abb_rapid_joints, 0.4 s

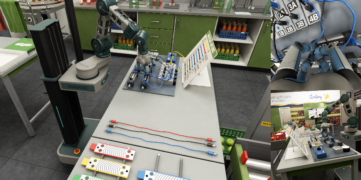R joints -64 92 10 120 -23 49 150, 453 89 927, 10 24 -97, -93 -32 -18, 8, tips 0 -19 156, 9 0 152, 0 9 152, -19 0 156. Torso joints 569. Base. Camera 571 -1043 1584, -14 80 -59, 99 17 -1
MoveAbsJ [-64.3,92.1,9.7,120.4,-23.1,48.7,149.6], vmax, fine, tool0;
g_MoveTo 8.4;
Set_thumb [0.0,-18.5,155.8];
Set_index [9.1,0.0,152.0];
Set_middle [0.0,8.9,152.1];
Set_ring [-18.9,0.0,155.9];
Set_torso [568.7];
Set_base [0.0,0.0,0.0];

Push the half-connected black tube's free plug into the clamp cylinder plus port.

MoveAbsJ [-64.3,91.9,10.6,120.7,-22.4,47.5,149.1], vmax, fine, tool0;
g_MoveTo 0.0;
Set_thumb [0.0,2.2,143.7];
Set_index [-12.4,0.0,136.5];
Set_middle [0.0,-12.2,137.0];
Set_ring [12.8,0.0,135.2];
